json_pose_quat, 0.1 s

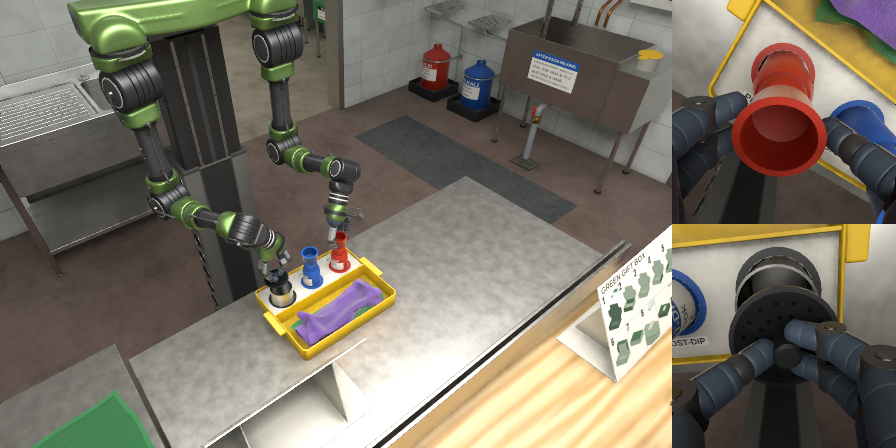R 410 -55 150, 0 0 -100, 0 -100 0, 5, tips 0 -13 144, 12 9 146, -12 10 146. L 424 176 172, 0 2 -100, 50 -86 -2, 44, tips 0 30 144, 12 -31 147, -12 -31 147. Base. Camera 1342 -488 1216, -62 44 -65, 60 80 -3
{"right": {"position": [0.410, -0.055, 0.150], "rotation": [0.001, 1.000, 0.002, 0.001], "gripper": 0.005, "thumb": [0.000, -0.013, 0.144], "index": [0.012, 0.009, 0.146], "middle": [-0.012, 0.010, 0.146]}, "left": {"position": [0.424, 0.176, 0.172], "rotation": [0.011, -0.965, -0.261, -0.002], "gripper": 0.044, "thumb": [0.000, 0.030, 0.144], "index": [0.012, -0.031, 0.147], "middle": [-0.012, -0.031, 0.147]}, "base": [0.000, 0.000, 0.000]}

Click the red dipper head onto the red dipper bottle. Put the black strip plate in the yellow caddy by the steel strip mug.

{"right": {"position": [0.413, -0.054, 0.147], "gripper": 0.000, "thumb": [0.000, 0.009, 0.133], "index": [0.012, -0.013, 0.134], "middle": [-0.012, -0.012, 0.135]}, "left": {"gripper": 0.055, "thumb": [0.000, 0.038, 0.145], "index": [0.012, -0.039, 0.147], "middle": [-0.012, -0.039, 0.147]}}
